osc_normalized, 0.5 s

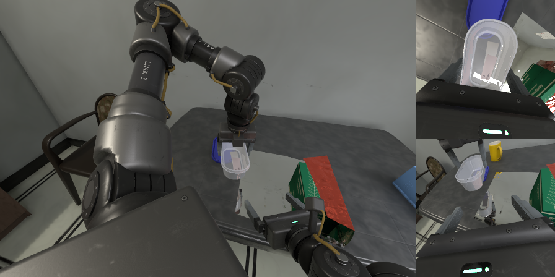R 366 225 119, 30 87 -39, 95 -32 0, 110. L 399 431 121, 7 12 -99, 86 -50 0, 91. Camera 93 75 545, 39 68 -62, 87 -49 0

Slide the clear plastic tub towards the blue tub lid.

[-0.098, -0.291, 0.273, -0.085, 0.012, 0.499, -1.00, -0.373, 0.562, -0.086, 0.000, 0.006, -0.078, -0.47]
